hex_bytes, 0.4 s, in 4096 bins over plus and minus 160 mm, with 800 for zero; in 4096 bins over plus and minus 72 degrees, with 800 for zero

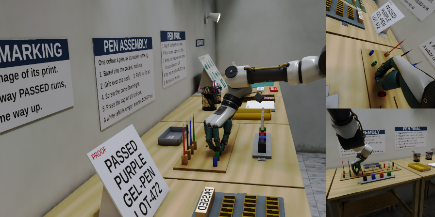R 169 359 1076, -4 100 -3, -83 -5 -56, 4, tips 15 37 124, 24 54 126, 6 57 125, -10 40 63, -21 40 58. Base. Camera 394, -1 20 98, 100 5 0

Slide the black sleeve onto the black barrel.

80480E6F0800800800FFF80180E8017F57EF7FB8017EB7FF8027FE7DD7FA8017EC800800800
